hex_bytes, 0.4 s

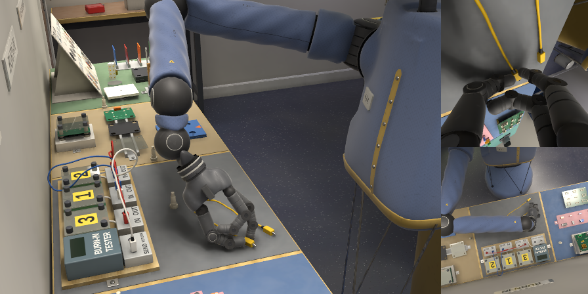R 23 697 1010, 55 81 -21, 83 -49 27, 0, tips 0 -9 172, 15 16 179, -15 -25 119. Base. Camera 720, -2 42 91, 100 4 0

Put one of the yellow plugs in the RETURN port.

7BC87D746800800800FFB8008157F7800800800800800800800800800
